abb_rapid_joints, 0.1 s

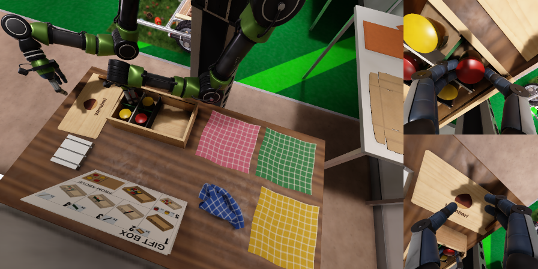R joints 35 15 104 45 -115 106, 483 -417 130, -1 1 -100, -49 -87 0, 49, tips 0 -34 145, 12 33 147, -12 33 146. L joints -52 11 99 37 -94 117, 319 -190 78, 0 0 -100, -54 -84 0, 43, tips 0 31 145, 12 -29 146, -12 -30 146. Torso joints 635. Base. Camera 590 344 813, -38 -18 -91, -57 82 7
T_ROB_R: MoveAbsJ [35.0,14.5,104.1,45.0,-115.2,106.0], vmax, fine, tool0;
T_ROB_R: g_MoveTo 49.4;
T_ROB_R: Set_thumb [0.0,-33.8,145.1];
T_ROB_R: Set_index [11.5,32.5,146.5];
T_ROB_R: Set_middle [-11.5,32.8,146.4];
T_ROB_L: MoveAbsJ [-51.8,11.3,99.4,37.4,-94.1,117.2], vmax, fine, tool0;
T_ROB_L: g_MoveTo 43.3;
T_ROB_L: Set_thumb [0.0,30.7,144.9];
T_ROB_L: Set_index [11.5,-29.3,146.1];
T_ROB_L: Set_middle [-11.5,-30.1,146.4];
Set_torso [635.2];
Set_base [0.0,0.0,0.0];

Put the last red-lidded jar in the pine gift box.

T_ROB_R: Set_thumb [0.0,-33.5,145.1];
T_ROB_R: Set_index [11.5,32.3,146.6];
T_ROB_R: Set_middle [-11.5,33.1,146.4];
T_ROB_L: MoveAbsJ [-51.8,11.1,98.9,37.3,-93.5,116.7], vmax, fine, tool0;
T_ROB_L: g_MoveTo 28.8;
T_ROB_L: Set_thumb [0.0,16.6,141.8];
T_ROB_L: Set_index [11.5,-18.4,143.7];
T_ROB_L: Set_middle [-11.5,-17.5,143.4];
Set_base [-0.1,0.0,0.0];
